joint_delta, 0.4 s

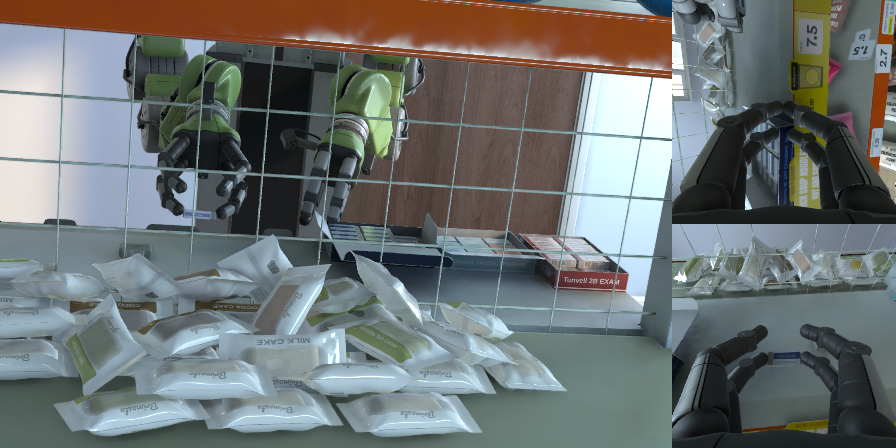R joints -19 -12 70 61 148 65 -95, 695 -35 927, 91 10 -41, 12 -99 1, 35, tips 18 -25 146, 18 26 146, -18 27 147, -18 -28 147. L joints -8 -47 89 76 24 -73 28, 584 116 886, 81 -16 -57, -58 -7 -81, 0, tips 18 6 147, 18 -8 147, -18 -14 147, -18 12 147. Torso joints 548. Camera 2068 134 1306, -96 0 -28, -3 99 10

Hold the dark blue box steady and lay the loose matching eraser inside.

R461532363541449195698501t500500500i500501500m500494499r500506499 L499500500500500500501500t500496498i500505497m500507498r500494498
